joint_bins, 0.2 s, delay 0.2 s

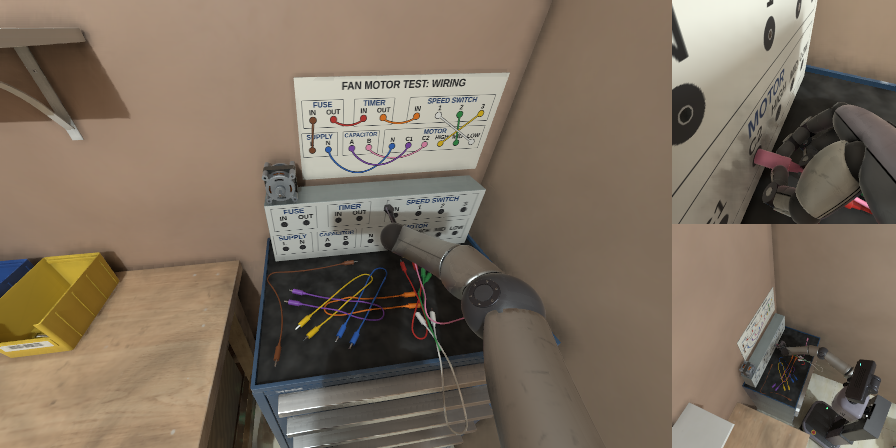R joints 99 9 42 48 75 54 -26, 739 -152 1004, 64 17 -75, 15 -98 -10, 1, tips 11 29 90, 15 48 92, 5 38 52, -8 37 47. Torso joints 845. Base. Head 6 38. Camera 133 6 1531, 79 8 -61, 10 -100 0

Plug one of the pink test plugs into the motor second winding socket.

137 135 124 150 122 129 141 0 128 124 131 127 133 131 128 127 130 128 127 129 128 128 128 128 128 128
